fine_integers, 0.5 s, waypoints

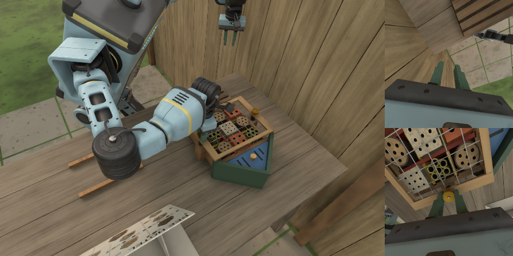R 420 -252 942, 0 0 -100, 54 -84 0, 25. L 443 267 1001, 1 1 -100, -100 -8 -1, 26. Base. Camera 490 -797 1651, -12 62 -77, 98 22 2
41996,-25219,94158,30106,8912,-3,2530,44320,26659,100082,-22988,21242,-39,2642,0,0,0

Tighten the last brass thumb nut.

41995,-25211,94185,31155,-4262,-16,1150,44314,26669,100108,-23090,21303,22,2642,0,9,3
